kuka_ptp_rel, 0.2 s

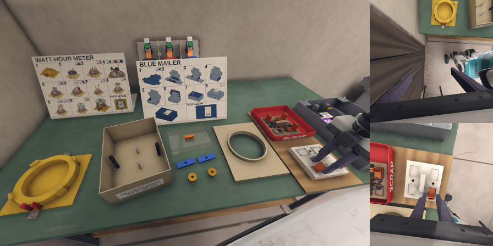R joints 94 121 -95 120 -92 90 -79, 208 -542 68, 0 0 -100, -98 20 0, 31. L joints 150 -8 74 97 27 98 76, 139 506 413, 0 0 -100, 0 -100 0, 128. Torso joints 375. Base. Head -20 44. Camera 147 -28 488, 68 -25 -69, -34 -94 0

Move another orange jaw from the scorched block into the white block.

R: PTP_REL {A1 -0.04, A2 -0.49, A3 3.45, A4 -0.31, A5 1.73, A6 2.95, A7 0.11}
